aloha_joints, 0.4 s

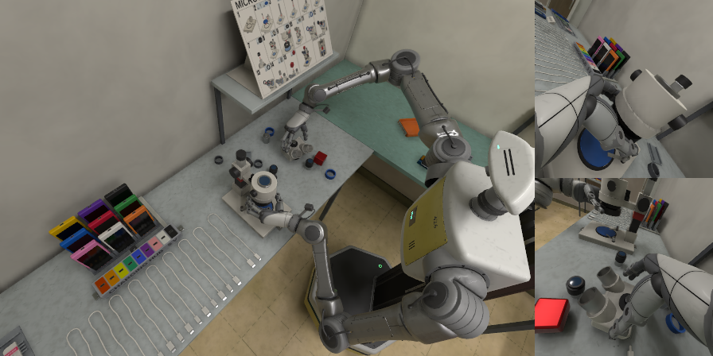R joints 78 81 -89 101 133 -43 -35, 592 -333 71, -20 17 -96, 59 81 2, 104, tips 9 -10 133, 25 112 135, 7 113 136, -11 43 71. L joints 21 18 -45 116 -31 -61 137, 632 14 127, 65 -73 -22, -75 -67 1, 88, tips 10 3 133, 26 -102 136, 7 -101 135, -11 -46 61. Torso joints 684. Base. Camera 501 491 995, 13 -54 -83, -94 -34 7
[0.365, 0.313, -0.792, 2.031, -0.549, -1.056, 2.393, 0.85, 0.010, 0.003, 0.133, 0.026, -0.102, 0.136, 0.007, -0.101, 0.135, -0.011, -0.046, 0.061, 1.358, 1.417, -1.562, 1.769, 2.322, -0.747, -0.619, 1.00, 0.009, -0.010, 0.133, 0.025, 0.112, 0.135, 0.007, 0.113, 0.136, -0.011, 0.043, 0.071, 0.684, 0.000, 0.000, 0.000]

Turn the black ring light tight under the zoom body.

[0.429, 0.527, -0.796, 2.060, -0.219, -0.790, 2.316, 0.89, 0.010, 0.003, 0.133, 0.026, -0.104, 0.136, 0.007, -0.105, 0.135, -0.011, -0.044, 0.071, 1.356, 1.417, -1.562, 1.767, 2.323, -0.747, -0.622, 1.00, 0.008, -0.009, 0.133, 0.026, 0.112, 0.135, 0.007, 0.113, 0.136, -0.011, 0.043, 0.071, 0.684, 0.000, 0.000, 0.000]
